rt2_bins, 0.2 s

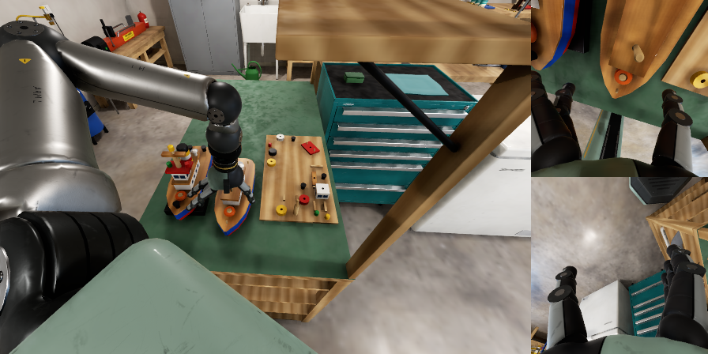R 379 -396 1134, 0 1 -100, 0 100 1, 126, tips 0 -75 145, 23 74 147, 0 74 147, -23 74 147. L 355 331 960, -9 7 -99, 67 -73 -12, 126, tips 0 75 145, 23 -103 129, 0 -74 147, -23 -102 129. Base. Head 33 48. Camera 119 43 1465, 56 36 -75, 54 -84 0

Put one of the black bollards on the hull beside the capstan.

0 128 128 128 128 128 128 0 128 128 128 128 128 128 128 128 128 128 128 128 132 125 130 127 130 133 6 128 123 128 128 128 128 128 132 128 128 128 128 128 128 128 128 128
